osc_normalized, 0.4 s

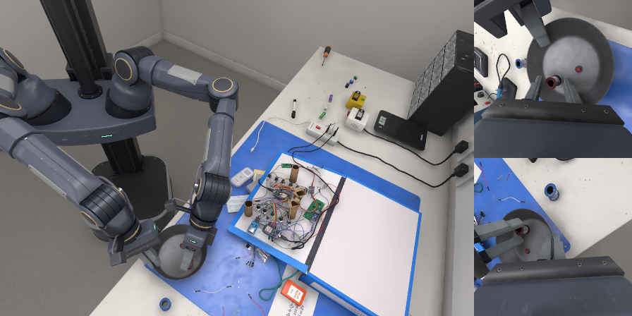R 662 207 33, 36 33 -87, 17 -94 -29, 4. L 670 295 33, 40 -35 -85, -77 37 -52, 42. Camera 889 298 749, -58 23 -78, 23 97 11

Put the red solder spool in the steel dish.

[-0.001, -0.002, 0.000, -0.013, 0.008, -0.011, 0.35, -0.038, 0.033, 0.147, 0.000, 0.000, 0.000, 0.23]
